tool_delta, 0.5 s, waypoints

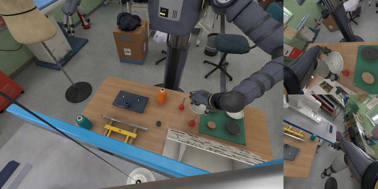R -326 314 660, 0 100 0, -55 0 -84, 96, tips 15 -12 123, 21 106 124, 4 106 125, -13 107 122, -28 104 102. L 253 585 350, 0 100 2, 40 2 -92, 88, tips 15 6 124, 24 -99 125, 6 -96 125, -10 -41 57, -21 -40 52. Base. Camera 758, -5 80 59, 100 6 0

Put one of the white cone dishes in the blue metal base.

R500500500 L400394492500499480485t500482502i499510502m501509500r499499499l500499499 B500500500
